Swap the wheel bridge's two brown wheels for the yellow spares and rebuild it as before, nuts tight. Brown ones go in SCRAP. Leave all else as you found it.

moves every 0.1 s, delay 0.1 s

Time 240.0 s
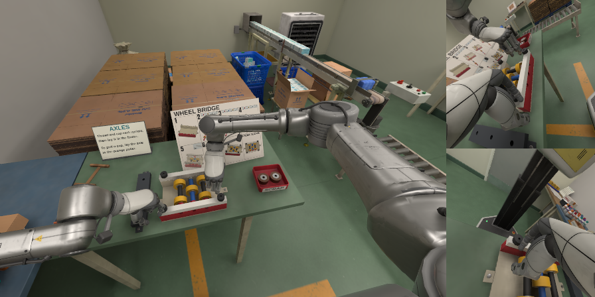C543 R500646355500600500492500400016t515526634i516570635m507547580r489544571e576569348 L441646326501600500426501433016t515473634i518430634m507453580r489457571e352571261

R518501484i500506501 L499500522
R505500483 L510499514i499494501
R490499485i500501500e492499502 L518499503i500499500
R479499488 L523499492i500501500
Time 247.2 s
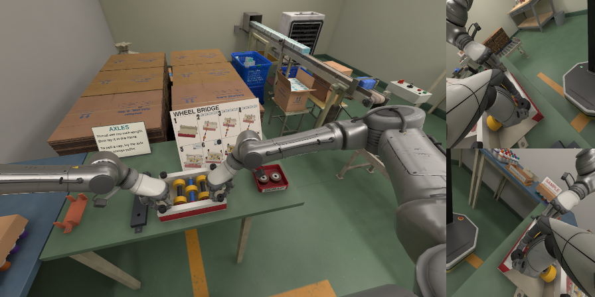C543 R499645344501600499410501456011t515532634i519568635m507549568r489546560e601566339 L448645334501600501400501492008t516464633i516428636m507452568r489453560e362552287

Rt506541480i506461479 Lt503462481
Rt506541480 Lt503462481
R501500499501505500500t506541480 L501499498500503501500t503462481
R501500499501515499500t506541480 L500500499500513501500t503462481
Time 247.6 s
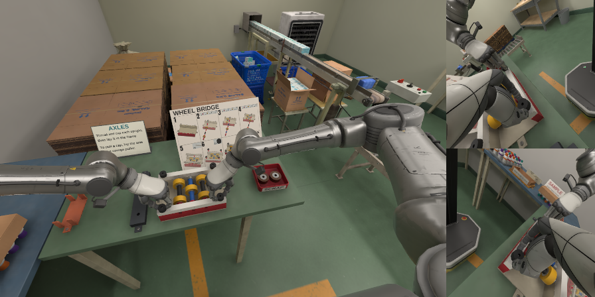C543 R499645344501600500409501458011t515532634i518568635m507549568r489546560e601566339 L448645334500600501400500494008t516464633i516428636m507452568r489453560e362552287

R501499499501525500500t506541480 L501500499500523501500t503462481
R501499499501530500500t507541480 L501499498500528501500t503463481i510547475
R501499499500529501500t506541480 L501499498500526501500t503463481i510547476
R501499499500519501500t507542480 L501499498500516501500t503463482i510548475
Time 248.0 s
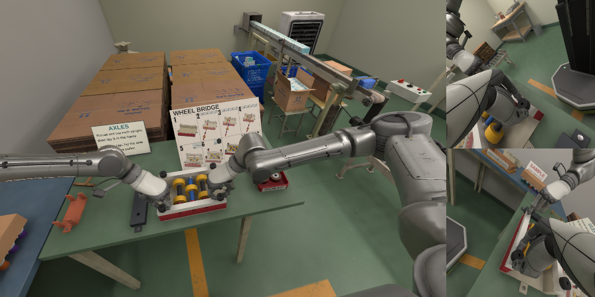C543 R499645343502600499400502494010t515531634i519567635m507549568r489546560e607572334 L447645334500600502404500529008t516463633i516427636m507452568r489453560e366554292

Rt507541480 Lt503463482
R500499502t507541480 Lt503463482
Rt507541480i505463480 Lt502463482
Rt507542480 L501499498500506501500t502463482
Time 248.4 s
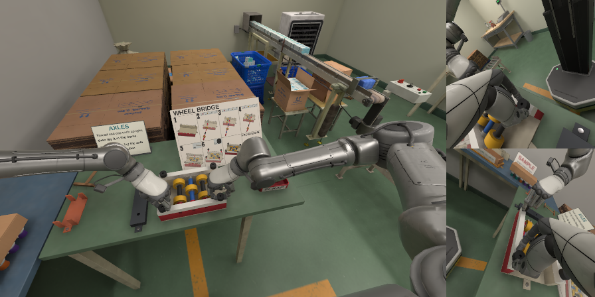C543 R499645343501600499400501499010t515531634i519566635m507549568r489546560e608574333 L448645334500600502405500533008t516463633i516427636m507452568r489453560e367555293

L500499498500523501500t502463482
L500499499500535501500t502463482e521506524
L501499498499525501500t502464482i510549474
L501499498499510501500t502464482
